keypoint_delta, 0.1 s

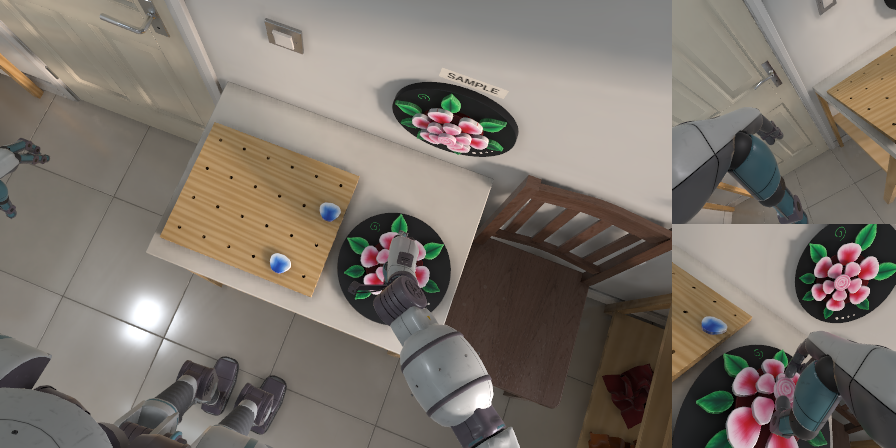R 151 1331 215, -1 100 1, 33 0 94, 20, tips 24 30 134, 25 85 136, 9 55 78. L -701 1177 369, 0 100 1, -36 1 -93, 119, tips 22 14 152, 30 -130 154, 6 -130 154. Base. Camera 1412, 0 97 23, 100 0 0

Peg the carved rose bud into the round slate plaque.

R503505499507501515499501486t500506497i501492497m500500500 L500500501
